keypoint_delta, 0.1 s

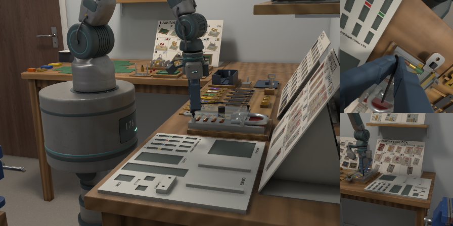R 70 341 1193, 4 100 0, 1 -1 100, 4. Base. Camera 423, -1 29 96, 100 3 0

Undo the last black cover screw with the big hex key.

R499501500508500511488500498 B500500500
